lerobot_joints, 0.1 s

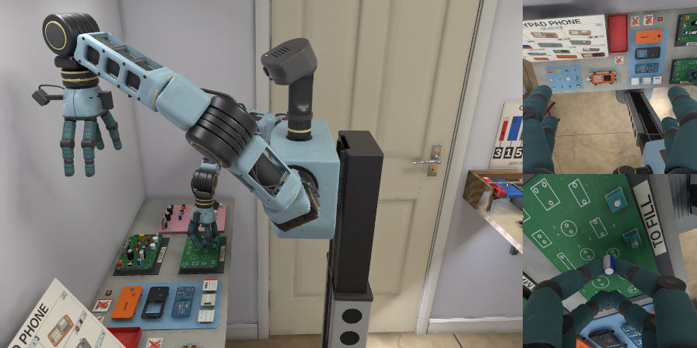R joints 91 53 -120 127 69 -56 -79, 360 -136 48, 8 18 -98, -93 37 -1, 8, tips 18 -13 131, 19 11 131, -19 4 131, -19 -7 131. L joints 153 34 -129 63 -47 115 -69, 455 297 534, 0 0 -100, 0 -100 0, 112, tips 19 66 131, 19 -66 131, -19 -66 131, -19 66 131. Torso joints 776. Base. Camera 103 998 813, 4 -91 -41, -100 -5 0
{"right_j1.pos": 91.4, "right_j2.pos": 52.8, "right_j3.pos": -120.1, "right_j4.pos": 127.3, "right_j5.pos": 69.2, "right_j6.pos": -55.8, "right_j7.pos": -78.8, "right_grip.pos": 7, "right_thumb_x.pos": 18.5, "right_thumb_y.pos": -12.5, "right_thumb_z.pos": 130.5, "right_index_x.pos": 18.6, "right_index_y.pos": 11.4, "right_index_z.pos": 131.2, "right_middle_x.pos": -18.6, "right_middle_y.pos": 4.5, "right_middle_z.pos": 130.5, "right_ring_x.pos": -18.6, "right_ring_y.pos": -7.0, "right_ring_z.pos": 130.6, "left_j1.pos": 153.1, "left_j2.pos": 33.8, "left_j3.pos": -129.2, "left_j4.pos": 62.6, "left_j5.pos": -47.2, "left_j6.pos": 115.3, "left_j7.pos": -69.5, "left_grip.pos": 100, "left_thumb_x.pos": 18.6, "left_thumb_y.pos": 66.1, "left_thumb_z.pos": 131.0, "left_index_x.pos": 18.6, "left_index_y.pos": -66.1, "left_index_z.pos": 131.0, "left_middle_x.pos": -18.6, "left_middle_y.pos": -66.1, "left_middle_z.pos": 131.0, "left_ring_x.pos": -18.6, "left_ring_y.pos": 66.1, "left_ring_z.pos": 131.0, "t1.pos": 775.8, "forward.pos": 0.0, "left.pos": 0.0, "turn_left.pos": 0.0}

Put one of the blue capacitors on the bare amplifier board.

{"right_j1.pos": 90.7, "right_j2.pos": 52.2, "right_j3.pos": -120.3, "right_j4.pos": 127.3, "right_j5.pos": 68.3, "right_j6.pos": -55.2, "right_j7.pos": -77.9, "right_grip.pos": 0, "right_thumb_x.pos": 18.5, "right_thumb_y.pos": -5.7, "right_thumb_z.pos": 128.2, "right_index_x.pos": 18.6, "right_index_y.pos": 0.0, "right_index_z.pos": 126.5, "right_middle_x.pos": -18.6, "right_middle_y.pos": -5.3, "right_middle_z.pos": 125.6, "right_ring_x.pos": -18.6, "right_ring_y.pos": 1.9, "right_ring_z.pos": 126.3, "left_j1.pos": 153.1, "left_j2.pos": 33.8, "left_j3.pos": -129.1, "left_j4.pos": 62.6, "left_j5.pos": -47.2, "left_j6.pos": 115.3, "left_j7.pos": -69.4, "left_grip.pos": 100, "left_thumb_x.pos": 18.6, "left_thumb_y.pos": 66.1, "left_thumb_z.pos": 131.0, "left_index_x.pos": 18.6, "left_index_y.pos": -66.1, "left_index_z.pos": 131.0, "left_middle_x.pos": -18.6, "left_middle_y.pos": -66.1, "left_middle_z.pos": 131.0, "left_ring_x.pos": -18.6, "left_ring_y.pos": 66.1, "left_ring_z.pos": 131.0, "t1.pos": 775.8, "forward.pos": -0.1, "left.pos": 0.1, "turn_left.pos": 0.0}
